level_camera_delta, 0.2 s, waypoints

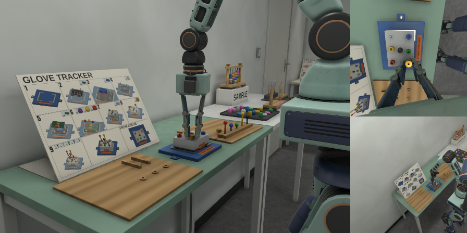R 57 246 904, 0 100 1, 95 0 -31, 20. Base. Camera 1147, 0 22 98, 100 -1 0

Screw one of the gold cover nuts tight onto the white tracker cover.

R502500499500560499494 B500500500
